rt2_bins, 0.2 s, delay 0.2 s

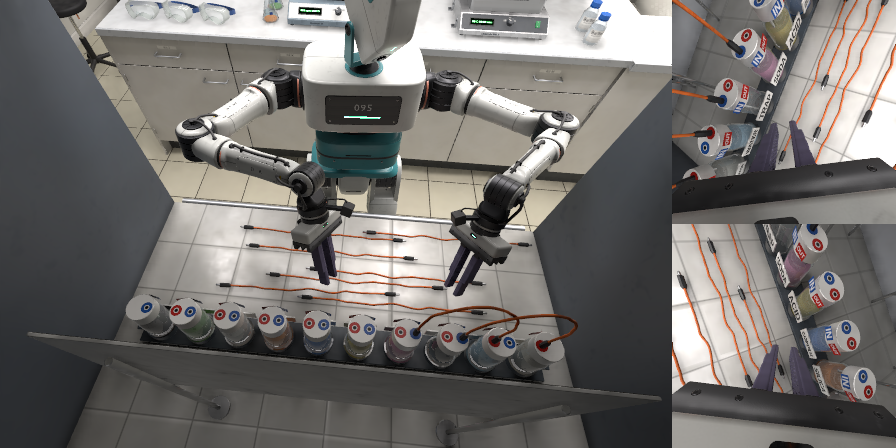R 564 -86 126, 43 17 -89, 80 -53 28, 21. L 588 221 125, 42 -20 -88, -85 -43 -31, 21. Base. Camera 930 -70 907, -55 0 -83, -1 100 1

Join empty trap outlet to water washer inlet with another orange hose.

0 120 111 117 111 144 141 212 121 125 117 145 144 111 212 128 128 128
